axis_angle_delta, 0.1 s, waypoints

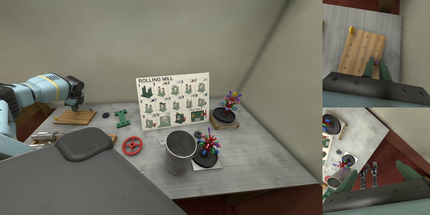R 535 -257 384, 0 0 -100, 0 -100 0, 110. L 267 830 44, -24 38 -89, 84 54 0, 17. Base. Head 36 41. Camera 172 50 522, 61 44 -66, 59 -81 0

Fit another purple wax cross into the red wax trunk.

right position: 0.0 -0.1 0.0; rotation: 0.14 0.41 -0.90 0.2
left gripper: 0.0
base: 0.0 0.0 0.0
head: -0.4 -0.2
